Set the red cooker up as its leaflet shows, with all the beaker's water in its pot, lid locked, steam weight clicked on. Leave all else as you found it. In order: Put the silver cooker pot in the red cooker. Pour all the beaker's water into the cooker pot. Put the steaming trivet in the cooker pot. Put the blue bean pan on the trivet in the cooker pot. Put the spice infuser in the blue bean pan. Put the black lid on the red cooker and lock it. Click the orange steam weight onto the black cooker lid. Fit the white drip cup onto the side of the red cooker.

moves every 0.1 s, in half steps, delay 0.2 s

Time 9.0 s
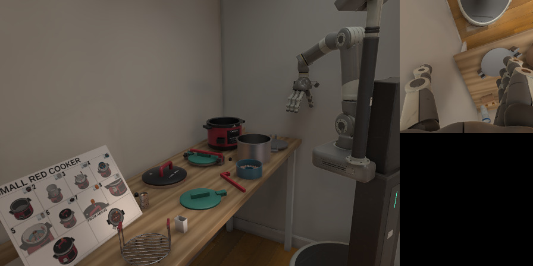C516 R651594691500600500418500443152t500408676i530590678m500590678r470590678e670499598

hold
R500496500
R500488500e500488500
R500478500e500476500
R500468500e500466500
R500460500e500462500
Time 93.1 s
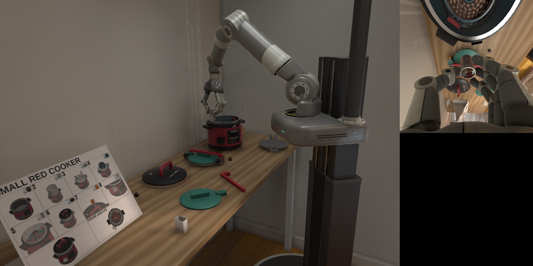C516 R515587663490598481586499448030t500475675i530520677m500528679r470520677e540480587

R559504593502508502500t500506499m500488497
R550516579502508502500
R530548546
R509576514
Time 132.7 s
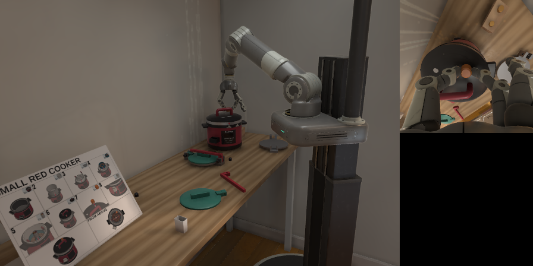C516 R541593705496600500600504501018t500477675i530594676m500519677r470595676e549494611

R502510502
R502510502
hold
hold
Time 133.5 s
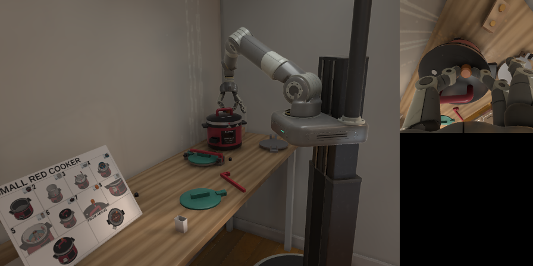C516 R540596705496600500600504502018t500477675i530594676m500519677r470595676e549495612

Rt500498500m500502500
R502498502t500498499m500503499
Rt500497500m500504500
Rt500495500i500514492m500507501r500514492
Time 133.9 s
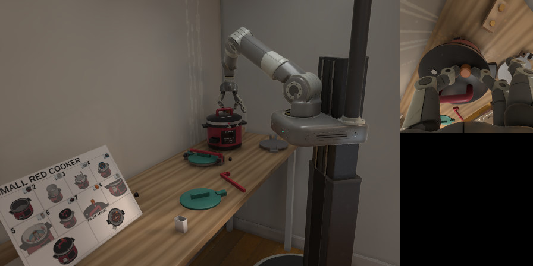C516 R541596705496600500600504501023t500474675i530594676m500520677r470595676e549495612

Rt500494500i500520489m500507501r500520488
Ri500520488r500520487
Rt500499500i500517488r500515490
Ri500512491r500510492
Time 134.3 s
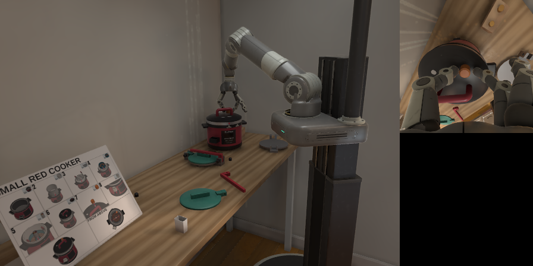C516 R541595705496600500600504501034t500469675i530605671m500526678r470605671e549495612

Rm500501500r500508494
Ri500504497r500505496
Ri500501499
hold
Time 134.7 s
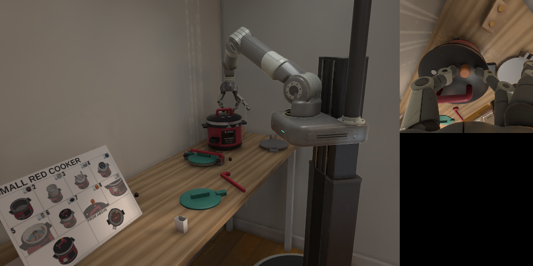C516 R541595705496600500600504501038t500468675i530623658m500529678r470621660e549495612

R500496500
R500474500i500502498
R500448496500498500500
R497432482502486500500
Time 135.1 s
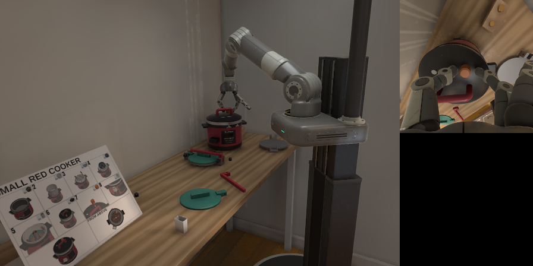C516 R541595705496600500600504501038t500468675i530623659m500529678r470625657e549495612

R492432466504470498500t500495500m500505500
R489452450504450496500t500491500m500509500
R489474439506434496500
R489490437506430494500
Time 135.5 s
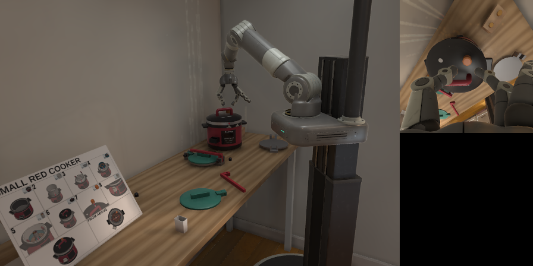C516 R540582702496600501599504513039t500468675i530623659m500530678r470625657e551487606

R489494437506430492500
R487498437506430492500m500501500
R489502437504430492500
R491504434504430492500
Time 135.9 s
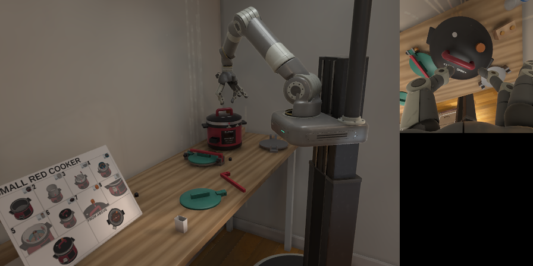C516 R538578688499600505579498561055t500460675i530623659m500538678r470625657e554474593

R489504437504430492500
R489506437503430490500
R487508435503430488500
R486508433501430488500
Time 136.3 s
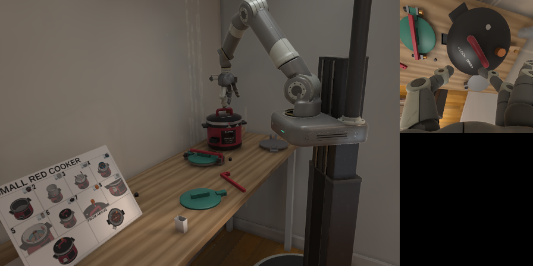C516 R535579674501600509535491593055t500459675i530623659m500538678r470625657e559465583

R486508433501432488500
R489510435501432488500
R486512431501430486500
R486512431501432486500
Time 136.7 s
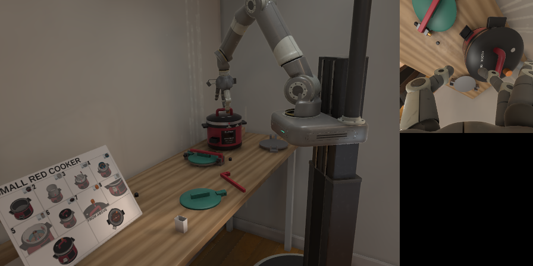C516 R533581661503599513487488598056t500459675i530623659m500538678r470625657e565459574

R484512429499432484500
R484514429499432484500
R484516429499432484500
R484516425499432482500
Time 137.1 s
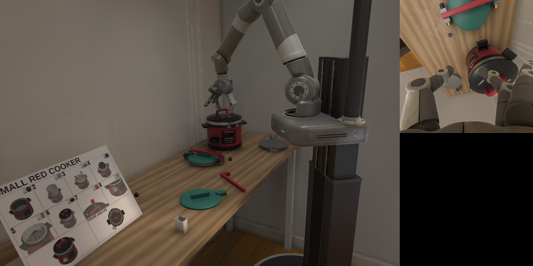C516 R530584644506598517431492572056t500459675i530623659m500538678r470625657e569455567

R482516423499432482500
R482518423499432482500
R482518421497432480500
R482518419497434480500
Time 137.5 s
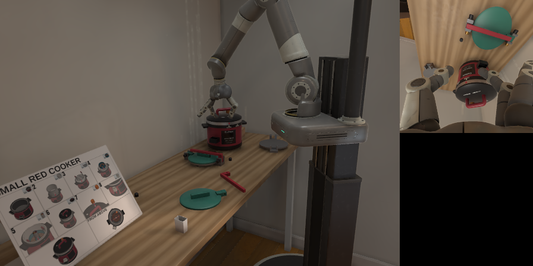C516 R526587627509597522404503527056t500459675i530623659m500538678r470625657e572453561

R480518417497434480500
R477520415497432478500
R477522413497432478500
R475522411495434478500
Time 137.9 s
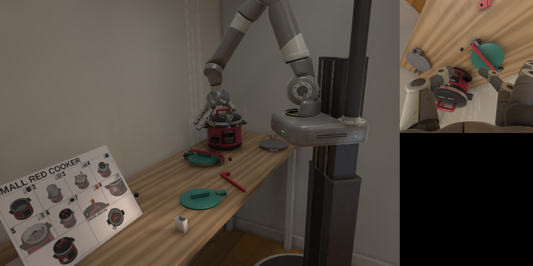C516 R522591609511596526405518474056t500459675i530623659m500538678r470625657e572452556

R475522407495434476500
R475524405495434474500
R473526401493436474500
R468528396493436476500
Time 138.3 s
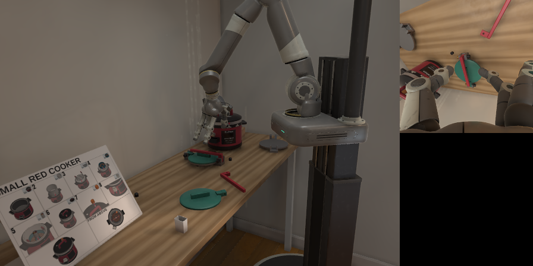C516 R517596589513595530436531430056t500459675i530623659m500538678r470625657e567453552

R466528394493434474500
R466528388493434474500
R464532384493438474500e439534477
R462532380493440474500
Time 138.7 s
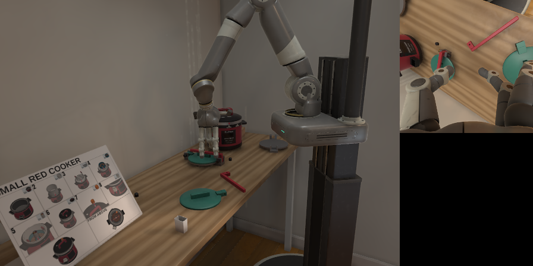C516 R510602566516593533486536408056t500459675i530623659m500538678r470625657e557458547

R460532382491442474500
R460532382491448476500
R460532382493452478500
R458532382493456480500
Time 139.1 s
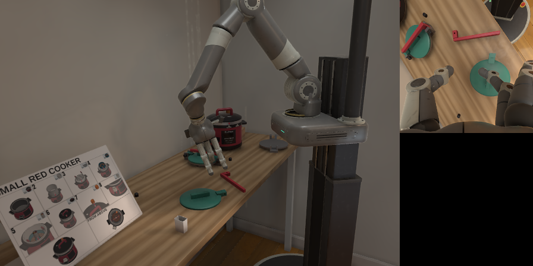C516 R502609540518591537537528411056t500459675i530623659m500538678r470625657e543467540

R458532382493460480500
R456532384493464482500
R454532382495466484500
R454532382495470488500
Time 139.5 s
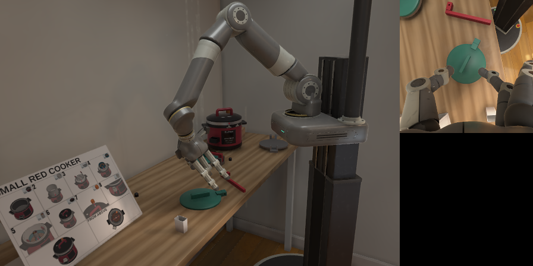C516 R493616513521590539569515429056t500459675i530623659m500538678r470625657e529480529

R454532384495476490500
R454530392496480492500
R457528402496484494500
R468522426498490496500
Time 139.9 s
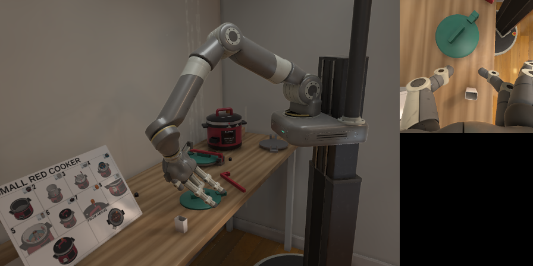C516 R483623487522588541584505446056t500459675i530623659m500538678r470625657e521499513

R479514451498496498500
R487506477
R494500492498498502500
hold
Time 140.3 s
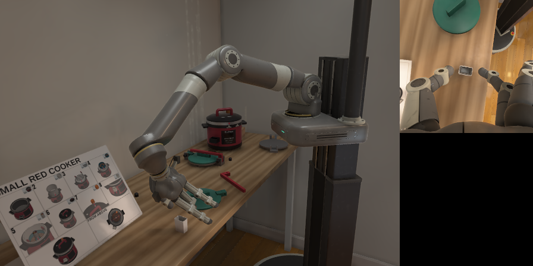C516 R476628470523588542588499453056t500459675i530623659m500538678r470625657e519515501

R498500500
hold
hold
hold
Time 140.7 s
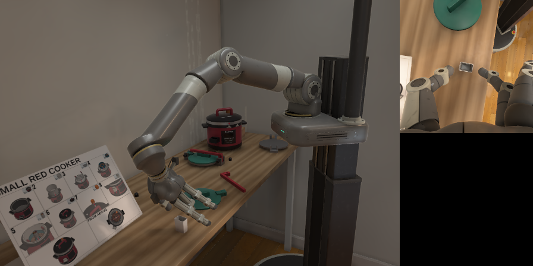C516 R475628468522588541589500454056t500459675i530623659m500538678r470625657e519516501

hold
R502516504500512500500
R502534506500522500500
R503544510500520500500
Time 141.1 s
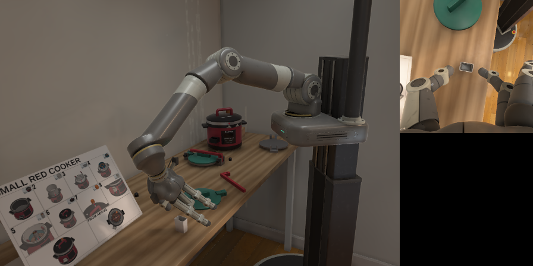C516 R475628468521588541589500454056t500459675i530623659m500538678r470625657e519516501

R504542508500512500500
R506532506
R504522504500502500500
R502512504
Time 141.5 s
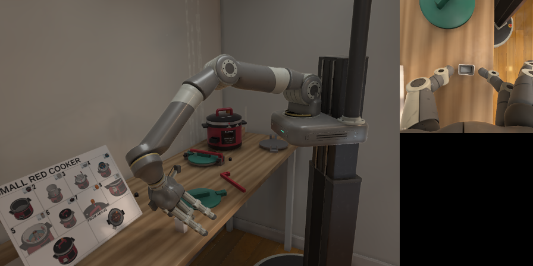C516 R476637470527588538582500443056t500459675i530623659m500538678r470625657e517522502

hold
hold
Rt500503500i500502498m500496500
Rt500511500m500488500
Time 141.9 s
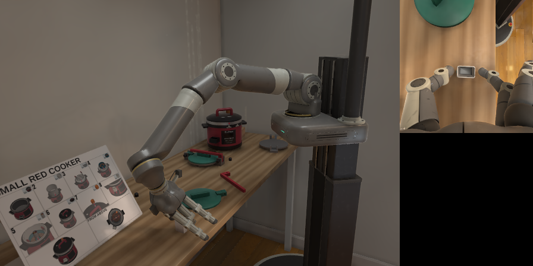C516 R477640471528588538581500442056t500459675i530623659m500538678r470625657e516524502

hold
Rt500507501m500499500
Rt500503500i500502498m500496499r500499501
Rt500504499i500499501m500490497r500496503
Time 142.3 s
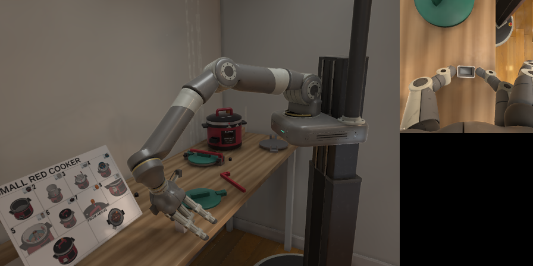C516 R477640471527588538581500442044t500464675i530622660m500532678r470625657e516524502

Rt500508498i500495504m500484496r500492507
Ri500492506m500487497r500492506
Rt500509498i500491507r500492506
Ri500492506r500492506
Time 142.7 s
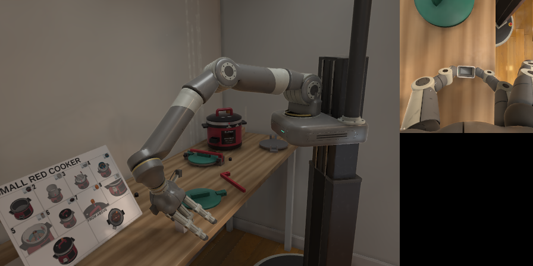C516 R477640471527588538581500442035t500469676i530620662m500527677r470621661e516524502

Ri500492505r500492505
R500496500i500496502r500492505
R500476500i500498501r500492505
R500456504i500495503r500492505
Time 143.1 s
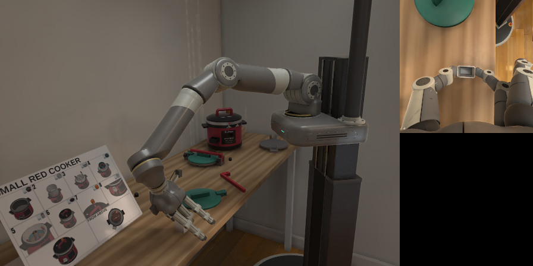C516 R477640471527588538581500442035t500469676i530609669m500527678r470611668e516524502

R503448528i500493504r500492504
R507452558i500494503r500495502
R511464590500498500500
R518476609i500497501r500496501
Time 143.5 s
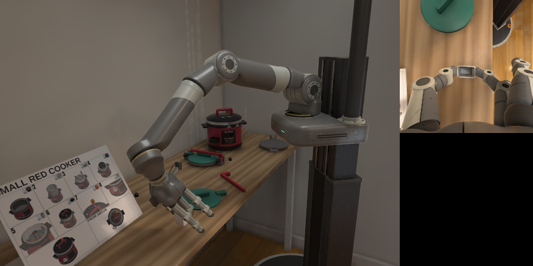C516 R477632473527588538581500442035t500469676i530603673m500527678r470601674e517516504

R520484617i500496502r500496502e504438576
R520486617500498498500e506446574
R520486617i500496502e512448569
R522486617502498500500e515452563
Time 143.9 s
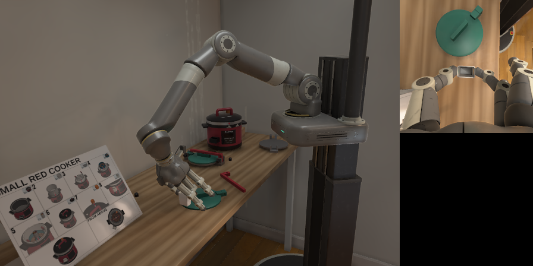C516 R480626496526589538582500443035t500469676i530599675m500527678r470596675e518501519

R522486619
R522486617
R522486617500498498500
R522488617
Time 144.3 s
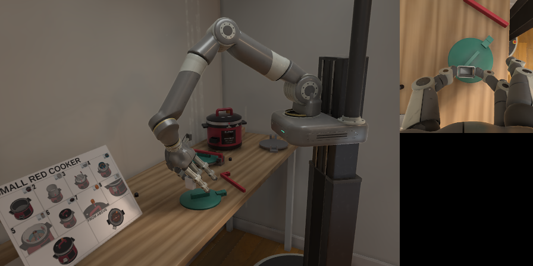C516 R485623522526589539583500444035t500469676i530595676m500527678r470595676e521489534

R522488617
R522488617502498500500
R522488617
R522488617
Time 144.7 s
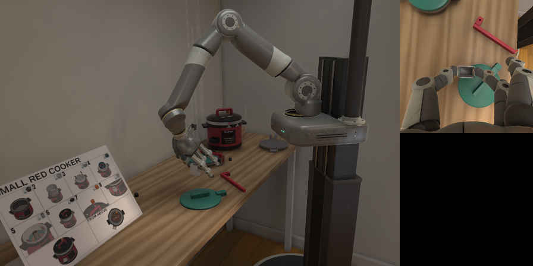C516 R490621548526589539584500445035t500469676i530595676m500527678r470595677e527481547

R522488617500498500500
R522488617
R524488617
R524488617502498500500
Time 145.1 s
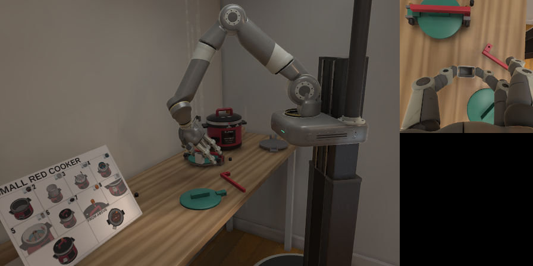C516 R494618574525589539585500447035t500469676i530595676m500527678r470595677e533476558

R522488617
R522488617
R524490617500498500500
R524490617
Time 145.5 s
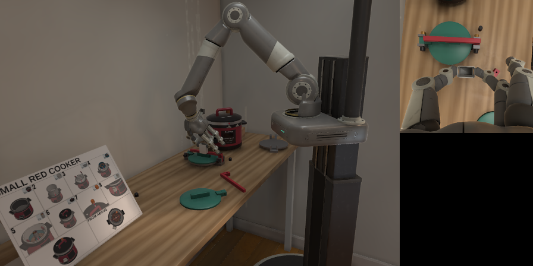C516 R499615601525588540585500447035t500469676i530595676m500527678r470595677e538473568

R524490617502498500500
R526490617502498500500
R524490609
R523490601500498502500
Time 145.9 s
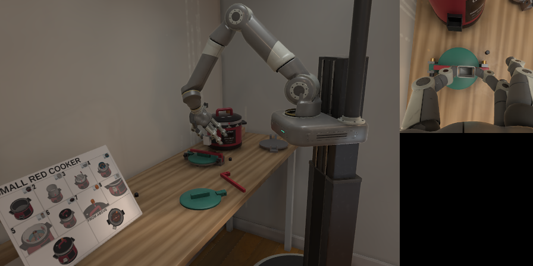C516 R505613627525588540586500449035t500469676i530595676m500527678r470595677e543473578

R518492575
R513494549502498500500
R505498526e507504514
R503500510
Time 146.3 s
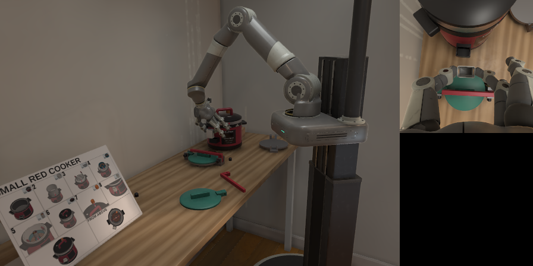C516 R510611649523589540586500450035t500469676i530595676m500527678r470595677e547475587

hold
hold
hold
hold
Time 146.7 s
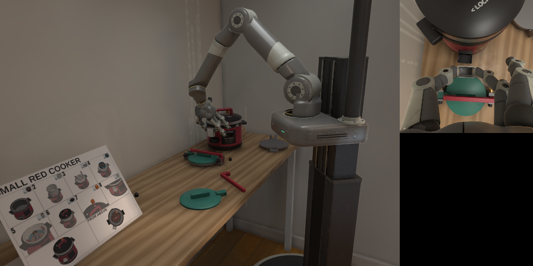C516 R510611653523588541587500450035t500469676i530595676m500527678r470595677e548475589

hold
R509506514512502501500
R515514527522502501500
R518516531526502501500
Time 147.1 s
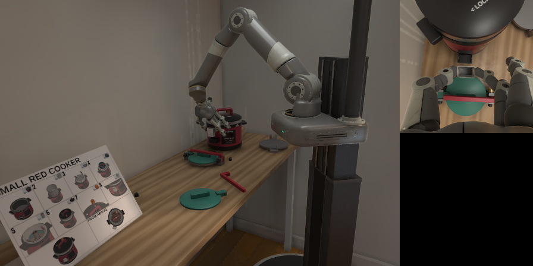C516 R510611652523588541587500450035t500469676i530595676m500527678r470595677e548475589

R518514529526502501500
R511514517516500501500
R504514504
R500510500
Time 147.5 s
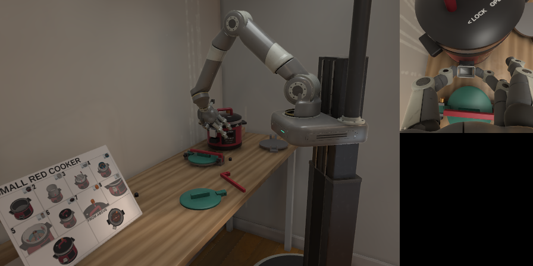C516 R514614659523580555586510449035t500469676i530595677m500527678r470595677e541478584

R500508500
R500506498496500500500
R502504498490500499500
R502504506482502499500
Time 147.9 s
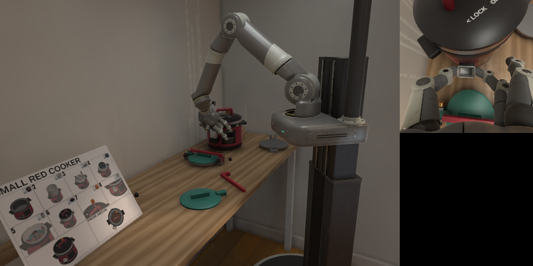C516 R514617660523579557586511450035t500469676i530595677m500527678r470595677e539480584

R501506512474502499500
R499510512476500499500
R499516510482500499500
R498520504
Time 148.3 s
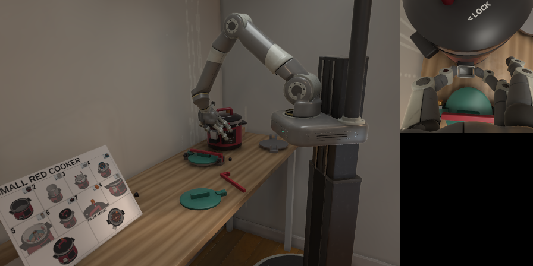C516 R515618660524584549585505448035t500469676i530595676m500527678r470595677e544480591

R500516504
R500512500
R500506500
hold
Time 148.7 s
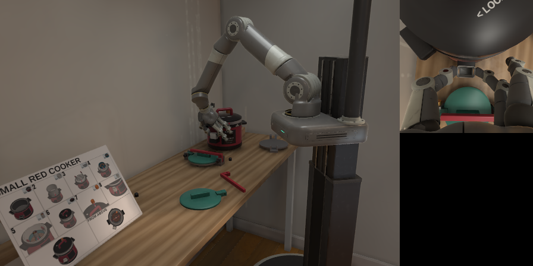C516 R514622662525588540585499448035t500469676i530595677m500527678r470595677e545483596

hold
Rt500506498m500490497
Rt500502499m500497499
Rt500499500m500501500
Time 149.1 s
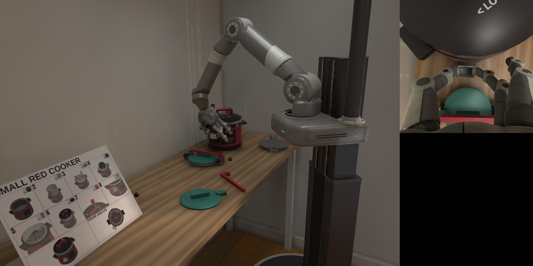C516 R515622662525588540585499448035t500469676i530595677m500527678r470595677e545483596

Rt500498500m500502500
Rt500497500m500503500
Rt500495500m500504500
Rt500493500i500514492m500507500r500515492
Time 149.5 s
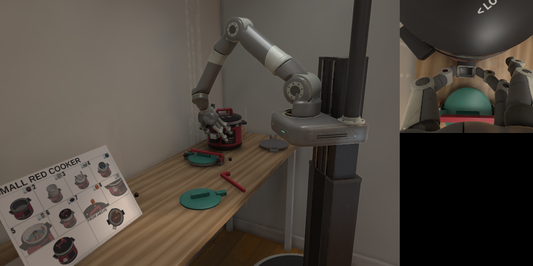C516 R515622662525588540585499448037t500468676i530595677m500529678r470595677e545483596

Rt500495500i500522487r500517491
Ri500523486r500517490
Ri500516489m500501500r500516489
Ri500509492r500513490
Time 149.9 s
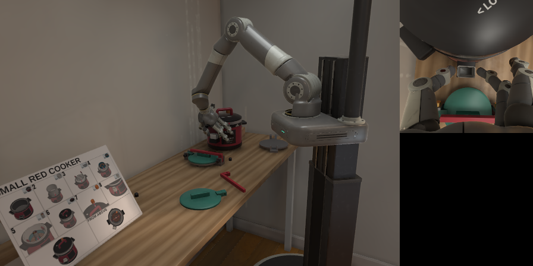C516 R515622662525588540585499448050t500462676i530606671m500535678r470605671e545483596

Ri500505495r500510492
Ri500503497
Ri500503497r500504496
Ri500503497r500502498
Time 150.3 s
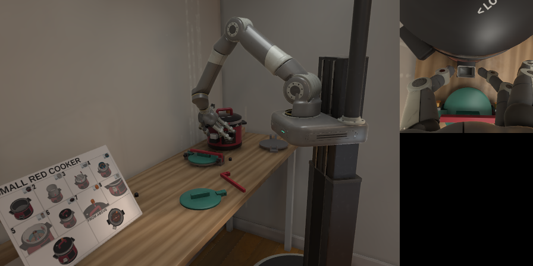C516 R515622662525588540585499448052t500461676i530621660m500536678r470621660e545483596

R500496498i500503497
R495478490i500503497r500503497
R489456483i500503497
R485434475i500503497
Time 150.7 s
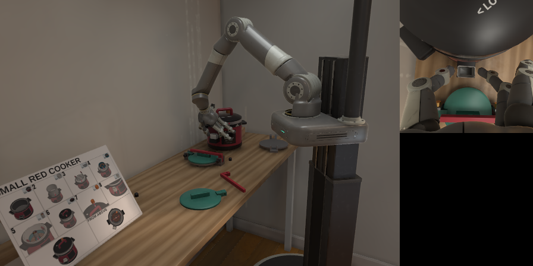C516 R515622662525588540585499448052t500461676i530618663m500536678r470622659e545483596

R480420471i500504496
R480414469
R482418469i500506495
R485438477
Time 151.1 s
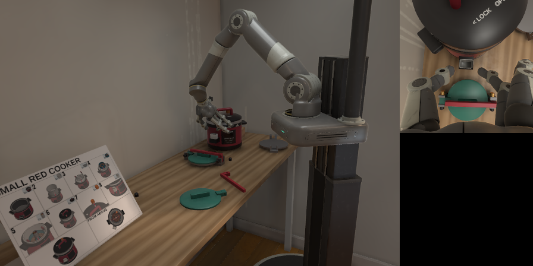C516 R511609657524588540586500448052t500461676i530615665m500536678r470622659e549475590

R489458485
R494478492i500505496
R498492498i500505496
R500498500i500505496
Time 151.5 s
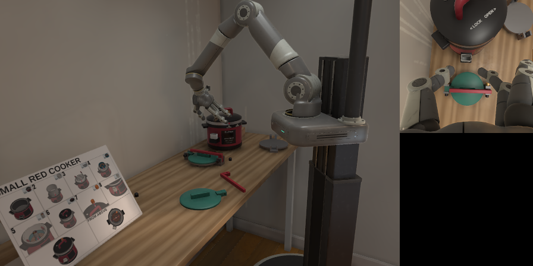C516 R508594651525588540586500448052t500461676i530618663m500536678r470622659e554468584

Ri500505496
hold
hold
hold
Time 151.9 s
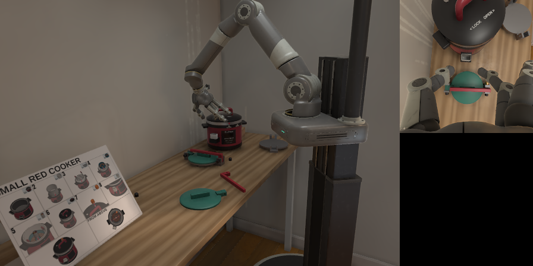C516 R508593651525588540585499448052t500461676i530623659m500536678r470622659e554468583

Ri500502498
hold
hold
hold
